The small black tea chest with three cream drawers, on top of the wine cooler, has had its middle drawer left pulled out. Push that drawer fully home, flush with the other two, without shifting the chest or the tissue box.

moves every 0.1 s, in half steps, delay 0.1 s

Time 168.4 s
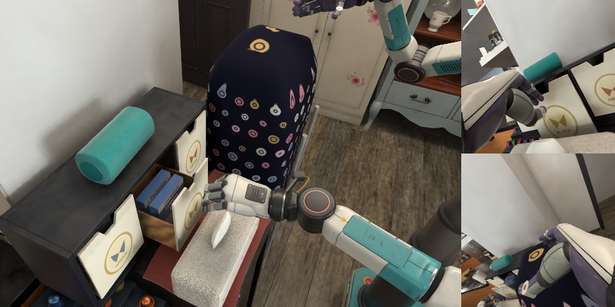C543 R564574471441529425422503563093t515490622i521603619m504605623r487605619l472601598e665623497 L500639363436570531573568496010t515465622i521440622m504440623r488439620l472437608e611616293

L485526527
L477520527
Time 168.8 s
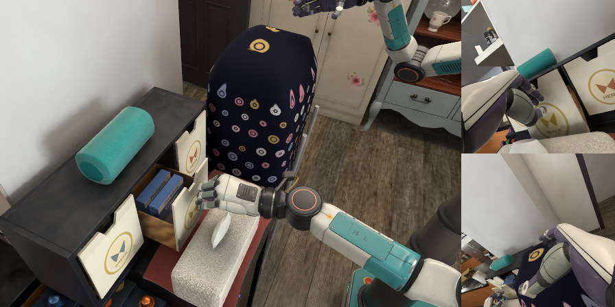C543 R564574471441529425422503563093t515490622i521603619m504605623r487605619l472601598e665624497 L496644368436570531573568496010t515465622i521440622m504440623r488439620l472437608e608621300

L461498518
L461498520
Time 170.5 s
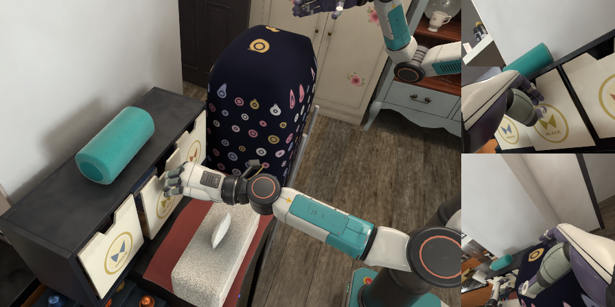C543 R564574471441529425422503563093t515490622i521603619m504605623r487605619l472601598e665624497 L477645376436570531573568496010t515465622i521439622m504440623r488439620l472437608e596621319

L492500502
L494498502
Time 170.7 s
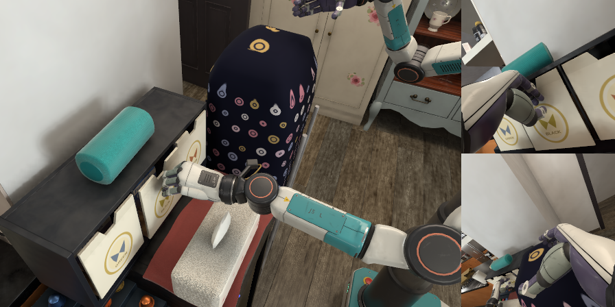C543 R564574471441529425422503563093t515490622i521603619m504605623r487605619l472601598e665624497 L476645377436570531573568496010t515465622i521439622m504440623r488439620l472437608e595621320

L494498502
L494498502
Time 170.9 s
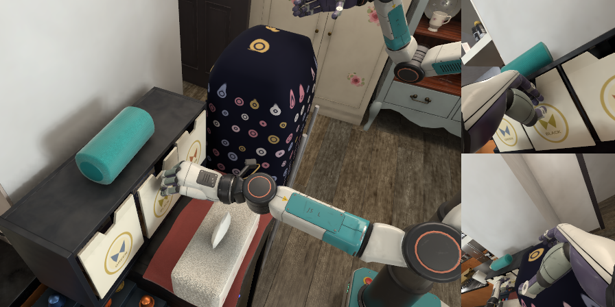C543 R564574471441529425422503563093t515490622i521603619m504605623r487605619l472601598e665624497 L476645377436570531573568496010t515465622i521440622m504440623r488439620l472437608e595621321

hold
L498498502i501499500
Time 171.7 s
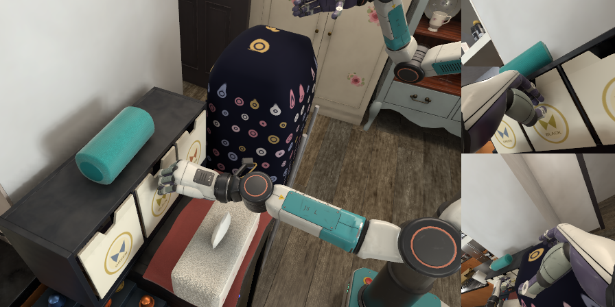C543 R564574471441529425422503563093t515490622i521603619m504605623r487605619l472601598e665624497 L474645378436570531573568496009t515465622i521443621m504440623r488439620l472437608e594621323

L500500500i500497501
Li500496501
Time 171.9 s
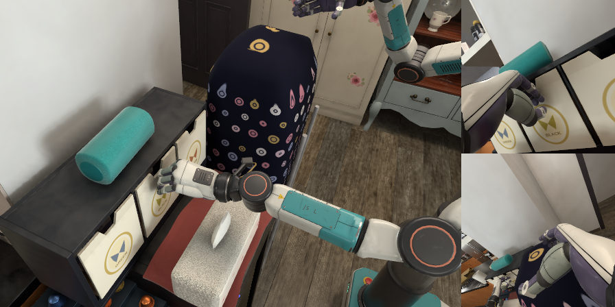C543 R564574471441529425422503563093t515490622i521603619m504605623r487605619l472601598e665624497 L474645378436570531573568496008t515465622i521443621m504440623r488439620l472437608e594620323

hold
Li500496501
L498498500i500496501
Li500495501
L496498500
Li500494501
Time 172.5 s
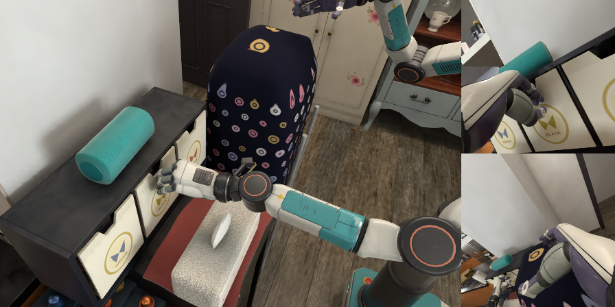C543 R564574471441529425422503563093t515490622i521603619m504605623r487605619l472601598e665624497 L473644378436570531573568496008t515465622i521443621m504440623r488439620l472437608e593620323

hold
L498500500i500494501
Li500496501
Li500498501
L500498500t500503500i500494501m500495500r500497500l500497500
L512492494t500507500i499490502m500491500r500493500l500493500
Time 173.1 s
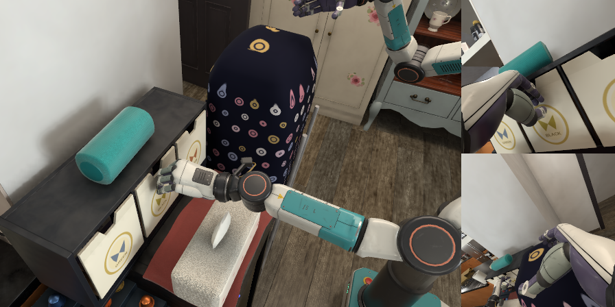C543 R564574471441529425422503563093t515490622i521603619m504605623r487605619l472601598e665624497 L473644378436570531573568496008t515465622i521443621m504440623r488439620l472437608e593620323

L528484487t500510500i499484503m500486500r500491500l500490500e512492459
L549472478t500511500i500484502m500488500r500490500l500489500e521486433
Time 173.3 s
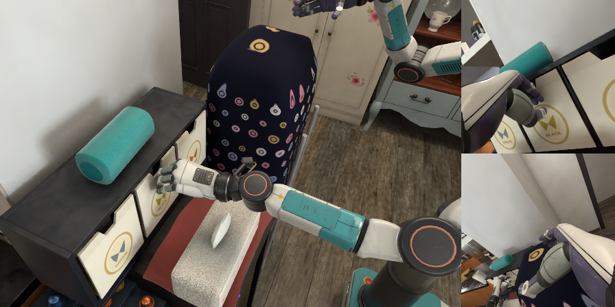C543 R564574471441529425422503563093t515490622i521603619m504605623r487605619l472601598e665624497 L474644378436570531573568496015t515468622i521439622m504436623r488436620l472434608e594620322

L567464471t500511500i501488500m500490500r500489500l500490499e531482415
L575458469t500511500i501491499m500491500r500489500l500490498
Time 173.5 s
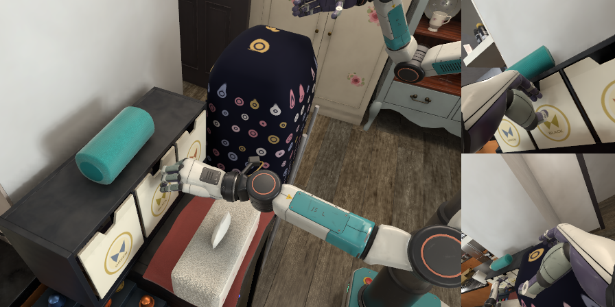C543 R564574471441529425422503563093t515490622i521603619m504605623r487605619l472601598e665623497 L479641376436570531573568496032t515475622i520428624m504427623r488430620l472427608e596619315

L577454469t500512500i501491499m500491500r500489500l500491498
L577452469t500512500i500490499m500490500r500489500l500491498
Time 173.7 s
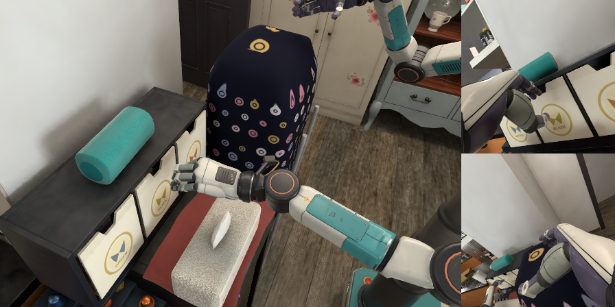C543 R564574471441529425422503563093t515490622i521603619m504605623r487605619l472601598e665624497 L487637372436570531573569496044t515481622i521422624m504422623r487423620l472421607e600617305

L577452469t500512500i500489499m500490500r500489499l500491497
L575450469t500511500i500490498m500489500r500489499l500492497
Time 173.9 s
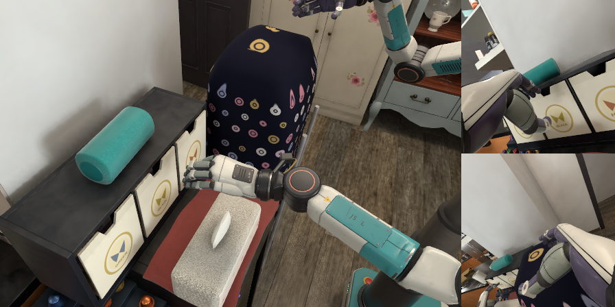C543 R564574471441529425422503563093t515490622i521603619m504605623r487605619l472601598e666623497 L496631369436570531573569496058t515489622i521416623m504416623r487416620l472415606e604613297

R498500500 L571452471t500511500i500490498m500489500r500490500l500492497e532438435
L563456474t500511500i500490497m500489500r500492501l500492496
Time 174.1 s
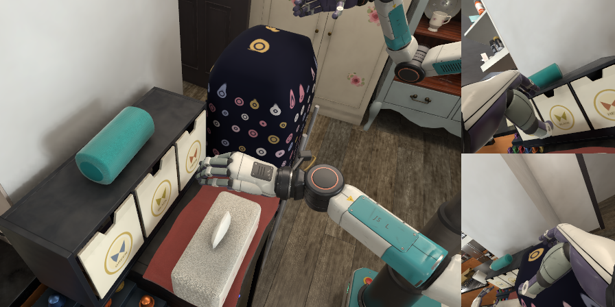C543 R564574471441529425422503563093t515490622i521603619m504605623r487605619l472601598e666623497 L504626366436570531573569496072t515496622i521409622m504409623r487409619l472410604e609608290

L555462478t500510500i500491497m500490500r500492501l500492496
L541472484l500494497
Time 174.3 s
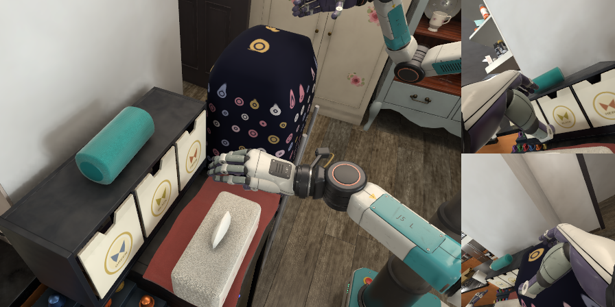C543 R564574471441529425422503562093t515490622i521603619m504605623r487605619l472601598e665623497 L511621363436570531573569496086t515503622i521403621m504402623r487402620l472405602e612601283

L526482491r500496500
L512490498r500497499
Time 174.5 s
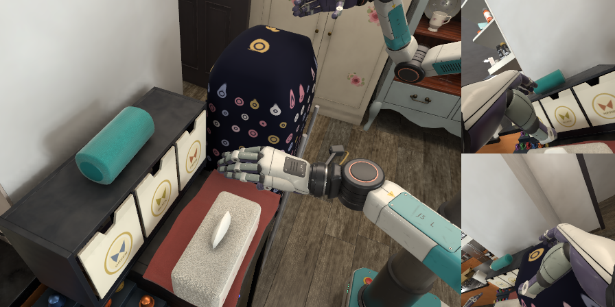C543 R564574471441529425422503562093t515490622i521603619m504605623r487605619l472601598e665623497 L516618362436570531573569496093t515509622i521398619m504396623r487398620l472400599e614596280

hold
hold
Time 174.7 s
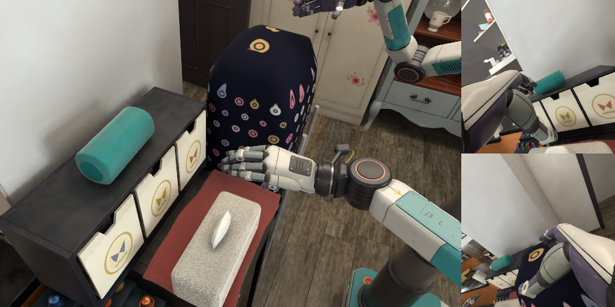C543 R564574471441529425422503563093t515490622i521603619m504605623r487605619l472601598e665623497 L517617361436570531573568496093t515510622i521397619m504395623r487396620l472399599e615594279

hold
hold
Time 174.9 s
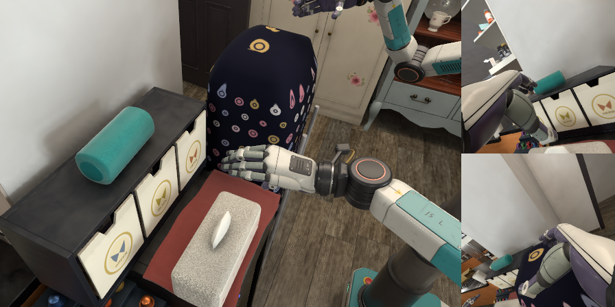C543 R564574471441529425422503563093t515490622i521603619m504605623r487605619l472601598e665623497 L517617361436570531573568496093t515510622i521397619m504395623r487395619l472399599e615594279

hold
hold
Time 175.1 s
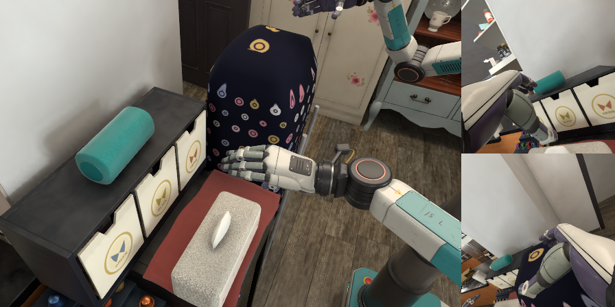C543 R564574471441529425422503563093t515490622i521603619m504605623r487605619l472601598e665623497 L517617361436570531573568496093t515510622i521397619m504395623r487395619l472399599e615594279

hold
hold
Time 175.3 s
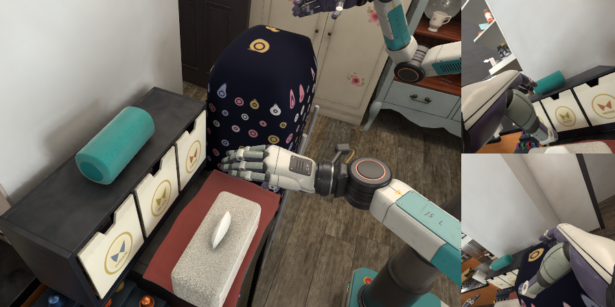C543 R564574471441529425422503563093t515490622i521603619m504605623r487605619l472601598e665623497 L517617361436570531573568496093t515510622i521397619m504395623r487395619l472399599e615594279

hold
hold
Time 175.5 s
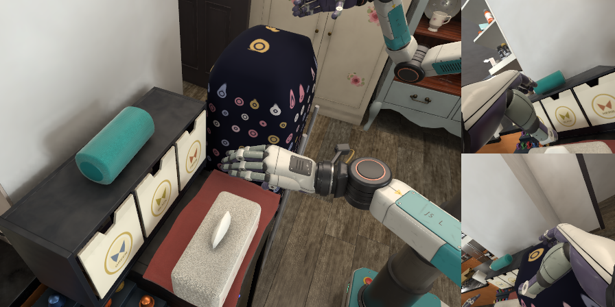C543 R564574471441529425422503563093t515490622i521603619m504605623r487605619l472601598e665623497 L517617361436570531573568496093t515510622i521397619m504395623r487395619l472399599e615594279

hold
hold
hold
hold
hold
hold
hold
hold
hold
hold
hold
hold
hold
hold
R500500500 L500500500
R500500502 L498500502
hold
R502498500
L502500500
L502500498
hold
L500498500
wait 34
R502498500
hold
R498500498
hold
hold
hold
hold
hold
hold
hold
hold
hold
hold
hold
hold
hold
hold
hold
hold
hold
hold
hold
hold
R504498500 L504498500
hold
R500500504
hold
hold
hold
hold
hold
hold
hold
hold
hold
hold
hold
hold
hold
hold
hold
hold
hold
hold
hold
hold
hold
hold
hold
hold
hold
hold
hold
hold
hold
hold
hold
hold
R500498498 L502500498
R498500498 L502500496
hold
hold
hold
hold
L500498502
hold
R502498500
hold
hold
hold
hold
hold
hold
hold
hold
hold
hold
hold
hold
hold
hold
hold
hold
hold
hold
L498500502
R500500502
hold
hold
hold
hold
hold
hold
hold
L502500498
done
